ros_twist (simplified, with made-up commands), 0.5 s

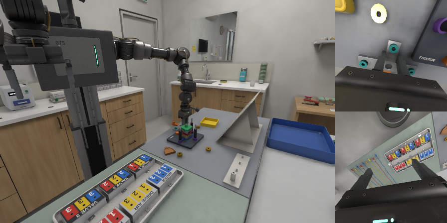R 459 -140 387, 0 0 -100, 0 100 0, 110. L 284 553 7, 0 0 -100, 29 -96 0, 29. Camera 1003 -117 465, -76 55 -33, 60 80 -3

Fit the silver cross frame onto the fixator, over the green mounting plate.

right_twist: {linear: {x: 0.000, y: 0.000, z: 0.000}, angular: {x: 0.00, y: 0.00, z: 0.00}}
right_gripper: {position: 0.110}
left_twist: {linear: {x: 0.000, y: -0.003, z: 0.038}, angular: {x: 0.00, y: 0.00, z: 0.00}}
left_gripper: {position: 0.001}
